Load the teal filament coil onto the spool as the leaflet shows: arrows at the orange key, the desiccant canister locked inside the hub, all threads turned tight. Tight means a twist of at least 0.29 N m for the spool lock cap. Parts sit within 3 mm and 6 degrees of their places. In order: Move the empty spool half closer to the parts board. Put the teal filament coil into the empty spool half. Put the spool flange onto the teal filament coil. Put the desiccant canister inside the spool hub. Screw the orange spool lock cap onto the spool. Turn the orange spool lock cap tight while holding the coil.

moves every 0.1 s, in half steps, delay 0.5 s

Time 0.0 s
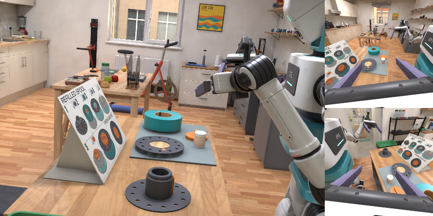C513 R582548608470549418410514542128e652571668 L549541498488535593597484518128e604574421

hold
B500500505
B500500517
B500500533
R499500497 L501500498 B500500548
B500500559
L501500498 B500500565
R498500499 L501500498 B500500567
B500500564
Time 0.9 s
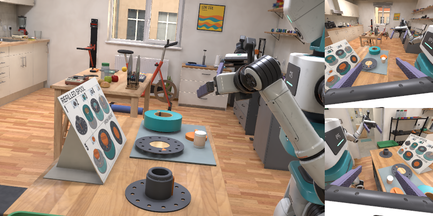C513 R580548605472549417409514539128e649571668 L550541494485535593596484522128e607574420

B500500557
B500500546
R501500503 L499500502 B500500532
B500500515
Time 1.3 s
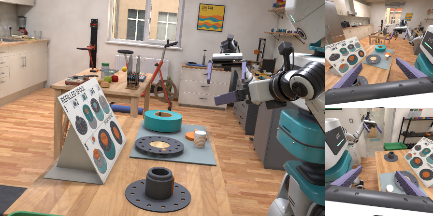C513 R569548590488549414403514521128e627571665 L560541475468534588591484539128e628574414

R501500503 L498500503
hold
hold
hold
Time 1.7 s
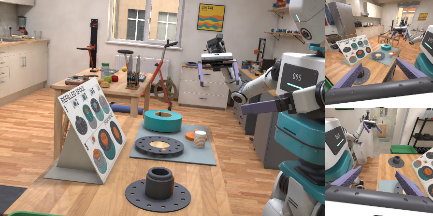C513 R562548575503549413401514505128e605571659 L572541461454534582583484553128e650574411

R487514506506496506496 L487510511498498496500
R470532515512492514483 L467522525495496492494
R443556529523484525500 L440538543493494489500
R422578542534476534469e472458509 L416552560489492484489e451474489
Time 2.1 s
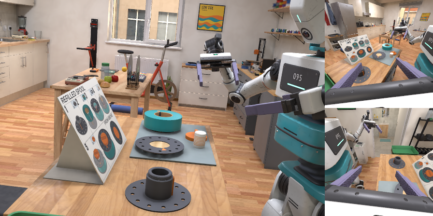C513 R561548575503549413401514504128e602571657 L573541460453534581582484554128e654574411

R407588556540468538500e461454503 L401562570485490482500e419480499
R399590566542464539485e458448501 L395566573485486482496e398492516
R397586576545460538500e457442498 L390568572484484479500e386500533
R401580586548456537497e453452489 L392570566483482478497e383496545
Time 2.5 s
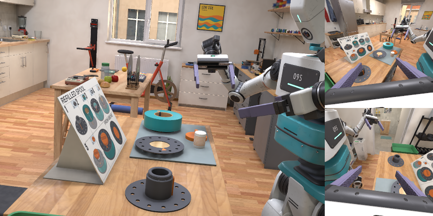C513 R557553577504555417400506500128e601570658 L568544464453538580581482556128e653573410

R407572596548450533500e453456482 L394580549476476474500e388488552
R411564603550446529500e455460478 L399592526468466467500e393480560
R416550608550444525500e455464474 L402600501459456464500
R422538605550446518500e458474468 L411598478454448464500
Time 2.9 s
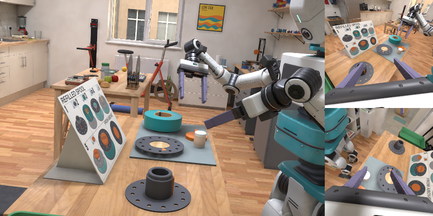C513 R536572589504578438406483472088e593560658 L546558480454554571573478564113e636569411

R438524586541456513500 L428574469457450470500
R455514561531468507500 L447550471464460481500
R475506534519482504500 L470526480477474491500
R488502512508492502500 L487510487489488496500
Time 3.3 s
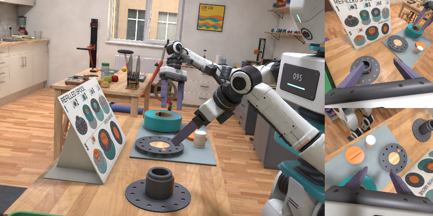C513 R516587611503596471430481431085e582550654 L523577489457576548553478582110e611566422

R496500502 L496502495496496500500
hold
hold
hold
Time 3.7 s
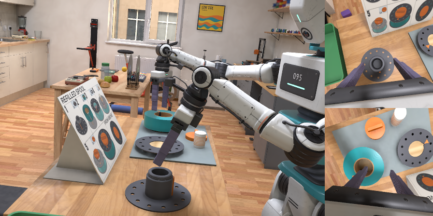C513 R505592628501600498454499411085e574546648 L509592483465593510521497598110e593558437

hold
L501510498
L501524498
L501540498
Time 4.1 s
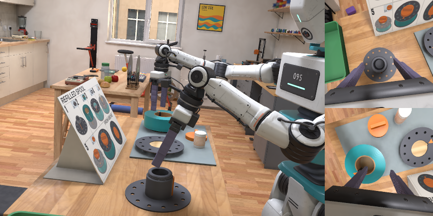C513 R504592629500600500456500410085e573546647 L508592482465593506518500598110e591557440

L502550497
L502554497
L499552497
L500546500
L500534500
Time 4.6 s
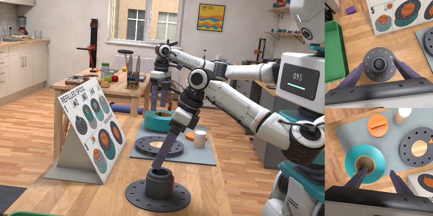C513 R504592629500600500456500410085e573546647 L508595482465593506518500598110e592558440

L500520500
L500510500
hold
hold
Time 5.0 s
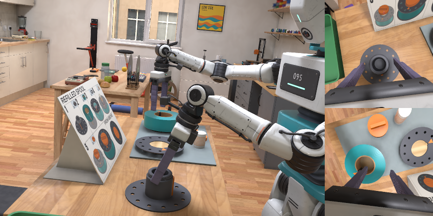C513 R504592629500600500456500410085e573546647 L509606481465593506518500598110e594563439

L500500500500500500460
L500500500500500500460
L500500500500500500460
L500500500500500500460
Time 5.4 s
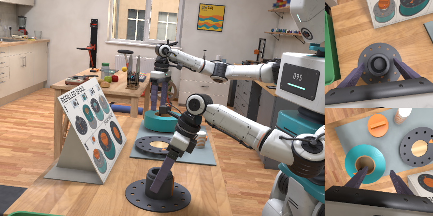C513 R504592629500600500456500410085e573546647 L509612481465593506518500598110e595565439

L500500500500500500460
L500500500500500500490
L500498500500500500490
L500492500500500500490
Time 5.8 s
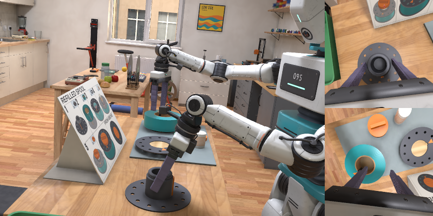C513 R504592629500600500456500410085e573546647 L509612481465593506518500598085e595565439

L500484500
L499474502
L500468500
L500470500
L500480500
L500490500
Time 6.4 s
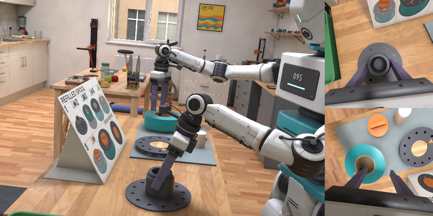C513 R504592629500600500456500410085e573546647 L509611481465593506518500598080e595565439

hold
hold
hold
L511498513
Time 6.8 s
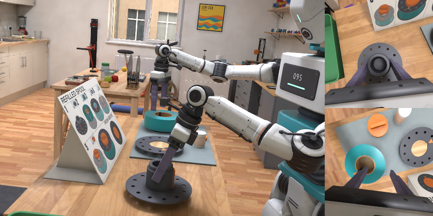C513 R504592629500600500456500410085e573546647 L508605481465593506518500598080e594562439

L522498529
L540498551
L556500570
L565508582e501530522
L567516583
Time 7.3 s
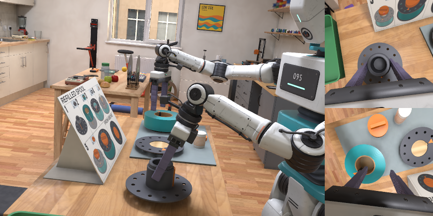C513 R504592629500600500456500410085e573546647 L509604482465593506518500598080e594562439

L556522570
L543526553
L525526533
L511520513
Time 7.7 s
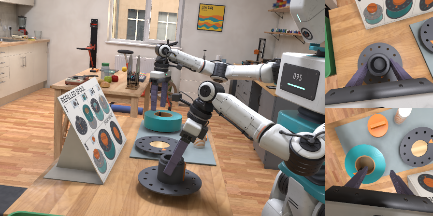C513 R504592629500600500456500410085e573546647 L519604494464593506518501598080e594564440

L504514505
L502508501500500500522
hold
hold
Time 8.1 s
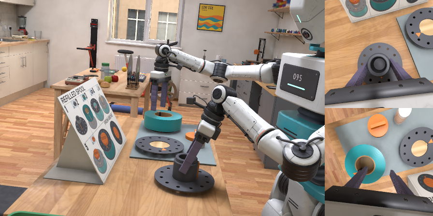C513 R504592629500600500456500410085e573546647 L530609508465593506518500598080e595571445

hold
hold
hold
hold
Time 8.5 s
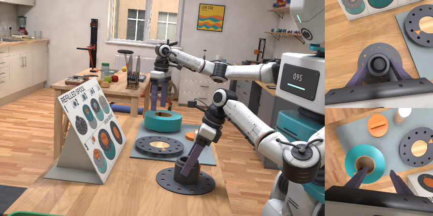C513 R504592629500600500456500410085e573546647 L531612509465593506518500598080e595572446

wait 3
R501512498 L500490500
R499524497 L500478500
R499540497500502500500 L500460500
R498554496 L502444497500504500500
R499556497 L512438484497512501500
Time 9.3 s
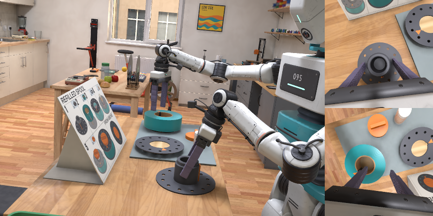C513 R504592629500600500456500410085e573546647 L531612509465593506518500598102e595572446

R499550497 L526442467494520499500e500454456
R500538500 L545450443489534498500e520452431
R500526500 L561462424487546499500e545456408
R500512500 L569476415492552502500e573458392
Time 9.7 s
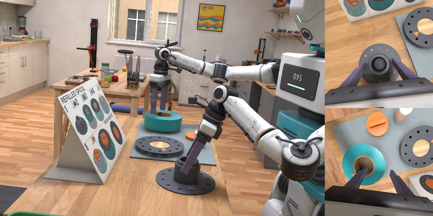C513 R504597628500600500456500410085e574548647 L531607509465593506518500598102e594570446

R500504500499500502460 L571488414501554503500
R500500500499500502460 L565496420514554504500
R500498500500500500460 L557500431525548505500
R500492500 L538500451524534507500
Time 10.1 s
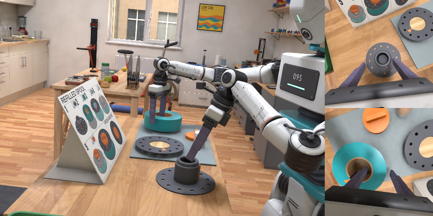C513 R503608628501600500455500410085e575551647 L537594502465594507534505594102e595562437

R500484500502500501460 L522500471518520506500
R498468499500500500460 L509502489
R500442500500500500490 L504500498503502499500
R500424500503500499490 L503500499
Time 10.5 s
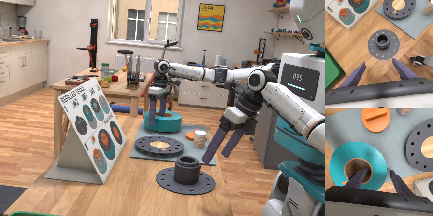C513 R504610628500600500455500411085e576552648 L551591484468592522568506573102e616556414

R502416501503500499490 L502500497500500500500
R501428498503500499500
R503450499
R500472500e495480497
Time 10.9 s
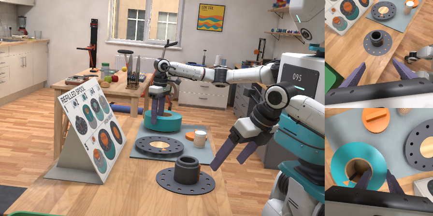C513 R504608628500600499455499411051e575551648 L557591476469587539579500561102e634555405

R502486501e497482501
R502492501505500499500
R503494499506500497500
R502492501506500497500 L500500500
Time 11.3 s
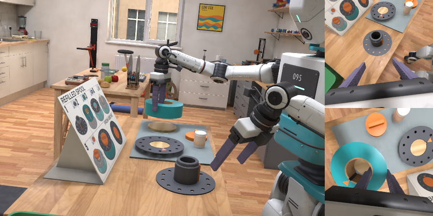C513 R503592628499600498455498411051e574546648 L557591476470587540580500560102e634554405

hold
R502494501505500499500
R503494499
hold
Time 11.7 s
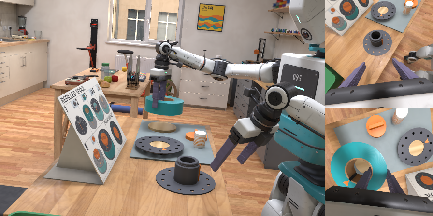C513 R503590628499600498455498411051e574543648 L557591476470587540580500561102e634555405

hold
hold
hold
hold
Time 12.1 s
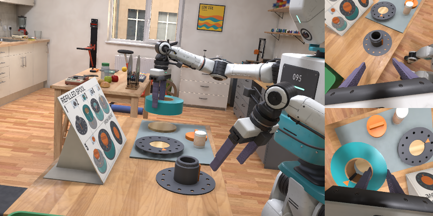C513 R503590628500600500455500411051e573543648 L557591476470587540580500561102e634555405

R504492500
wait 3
R506490485505508499500 L499502502
R509488466505520499500 L497506505498500499500
R513486434504534498500e493492489 L496508507
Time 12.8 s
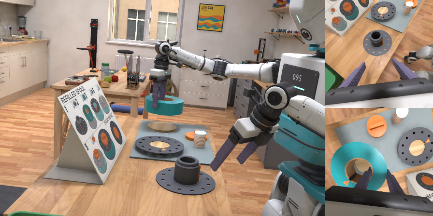C513 R504590628500600500455500411051e573543648 L557591476470587540580500561102e634555405

R519484409504548498500e488482486 L494506506
R522482392504558498500e480482479 L492508509498500499500e483504509
R522482383503560499500e475486467 L490512513497500498500
R524484377503562499500e470480459 L487516518497500498500
R525490378502564497500e465482449 L487518518497500498500
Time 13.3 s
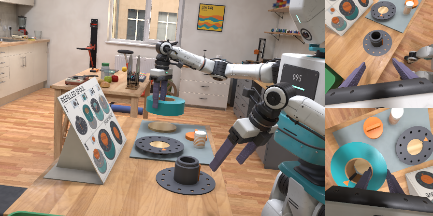C513 R504589624500600500448500414051e573544647 L556591477470587539580500561102e633555406

R525488375502564497500e463480441 L488516516497500498500
R525490375502564497500e464482435 L489514515497500498500
R525492375502564497500e467488430 L490512513497502498500
R526494376500564496500 L491510511
